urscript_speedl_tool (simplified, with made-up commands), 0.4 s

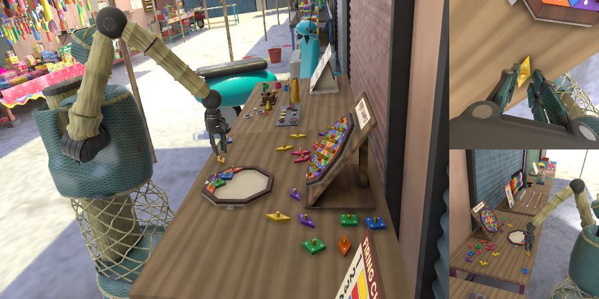R -121 640 1432, -1 100 0, -94 -1 -35, 26. Base. Camera 707, -6 41 91, 99 15 0

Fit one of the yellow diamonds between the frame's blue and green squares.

speedl(in_tool([-0.005, -0.001, 0.022, 0.00, 0.00, 0.00]), a=5)
rq_move(196)
set_base([0.000, 0.000, 0.000])
